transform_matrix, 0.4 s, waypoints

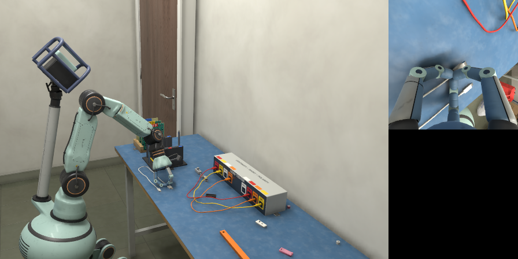R 360 -221 804, -3 -51 -86, -88 -39 26, 1, tips 0 -8 132, 6 4 130, -8 6 132. Base. Camera -594 -1482 1669, 62 71 -34, 75 -66 2
matrix: 0.470 -0.882 -0.029 0.360 -0.764 -0.390 -0.514 -0.221 0.442 0.264 -0.857 0.804; gripper: 0.001; thumb: 0.000 -0.008 0.132; index: 0.006 0.004 0.130; middle: -0.008 0.006 0.132
base: 0.000 0.000 0.000

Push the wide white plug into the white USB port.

matrix: 0.472 -0.881 -0.032 0.360 -0.762 -0.390 -0.517 -0.221 0.443 0.268 -0.856 0.806; thumb: 0.000 0.001 0.126; index: -0.005 -0.003 0.123; middle: 0.005 -0.003 0.122
